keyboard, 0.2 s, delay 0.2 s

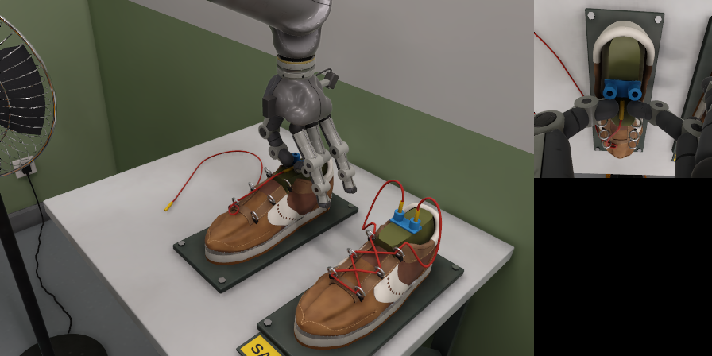R 59 430 714, 4 100 3, 66 0 -75, 9, tips 0 -17 158, 30 105 171, 0 15 161, -30 102 172. Camera 551, 1 54 84, 100 -3 0

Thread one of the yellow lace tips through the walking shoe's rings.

> a3 r1 s3 z2 index 0 1 -1 ring 0 4 -4
